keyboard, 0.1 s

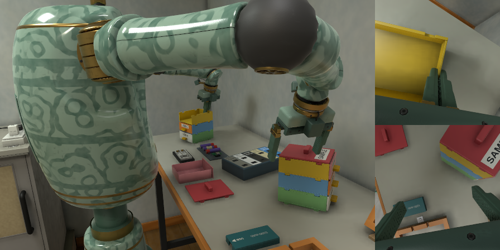R 244 254 656, -7 94 34, 97 -1 23, 110. L 78 319 1461, -18 95 26, 82 0 58, 2. Base. Camera 454, -1 25 97, 100 6 0

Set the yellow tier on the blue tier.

L> x2
